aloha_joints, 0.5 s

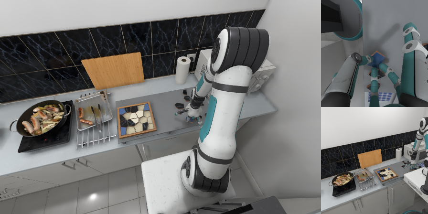R joints 22 28 130 0 22 28, 423 -148 110, 0 0 -100, 65 -76 0, 23, tips 0 -19 147, 98 -32 141, 12 17 147, -12 16 147, -100 -32 140. Torso joints 861. Base. Camera 13 168 898, 57 -14 -81, -24 -97 0
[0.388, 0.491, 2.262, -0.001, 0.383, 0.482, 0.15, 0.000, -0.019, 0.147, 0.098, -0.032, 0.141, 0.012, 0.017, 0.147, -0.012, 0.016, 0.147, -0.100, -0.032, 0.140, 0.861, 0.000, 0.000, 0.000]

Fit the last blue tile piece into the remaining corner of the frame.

[0.062, 0.419, 2.325, 0.002, 0.400, 1.376, 0.05, 0.000, -0.011, 0.143, 0.091, -0.030, 0.144, 0.008, 0.011, 0.143, -0.007, 0.010, 0.143, -0.100, -0.032, 0.140, 0.861, 0.000, 0.000, 0.000]
